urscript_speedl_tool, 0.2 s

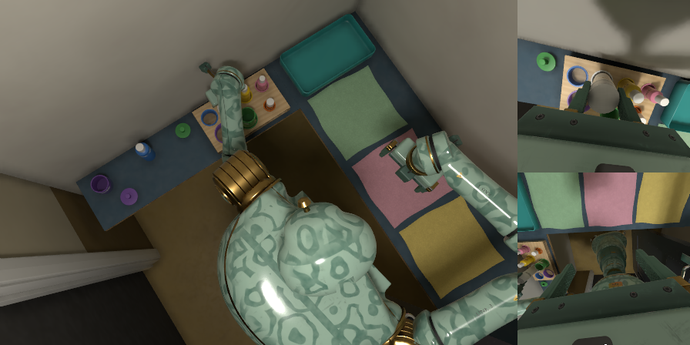R 358 1060 173, 0 100 0, 68 0 -73, 110. L -101 1330 456, -12 98 17, 84 1 54, 46. Base. Camera 1472, 1 99 16, 100 -1 0

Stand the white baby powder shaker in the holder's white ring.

speedl(in_tool([0.000, 0.000, 0.000, 0.00, 0.00, 0.00]), a=5) # right
rq_move(0) # right
speedl(in_tool([-0.004, 0.000, 0.018, 0.00, 0.00, 0.00]), a=5) # left
rq_move(172) # left
set_base([0.000, 0.000, 0.00])
